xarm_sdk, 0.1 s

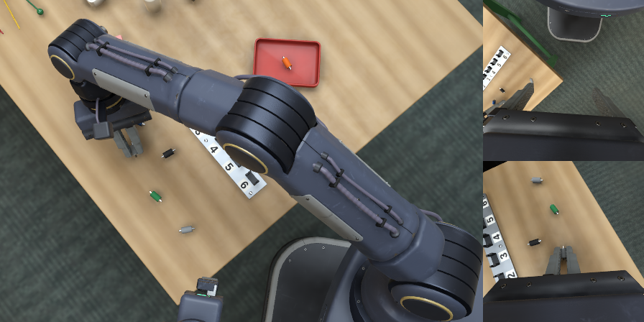R 553 -325 818, -23 44 -87, 89 46 0, 10. L 370 -75 999, 0 0 -100, 0 100 0, 110. Camera 335 -205 1713, 3 -14 -99, -99 -16 0
right.set_servo_cartesian([553.2, -325.0, 818.2, 179.9, -29.9, 117.7])
right.set_gripper_position(78)
left.set_servo_cartesian([369.8, -74.9, 998.7, 179.9, -0.1, 180.0])
left.set_gripper_position(850)

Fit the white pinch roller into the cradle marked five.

right.set_servo_cartesian([549.2, -325.2, 839.8, 179.9, -30.0, 118.9])
right.set_gripper_position(63)
left.set_servo_cartesian([369.8, -74.8, 998.8, 179.9, -0.1, 180.0])
